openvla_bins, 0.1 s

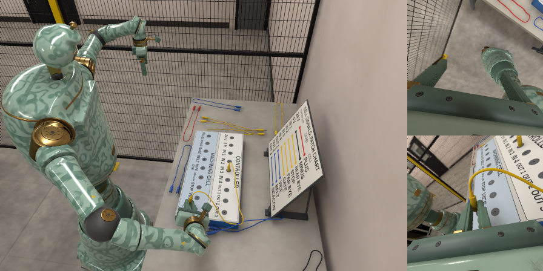R -54 259 1080, -15 -35 92, 93 27 26, 12. L -299 -349 1449, 2 74 67, 12 66 -74, 110. Base. Camera 1024, -2 -74 -67

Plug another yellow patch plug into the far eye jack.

131 128 129 140 145 120 0 128 128 128 128 128 128 255 128 128 128
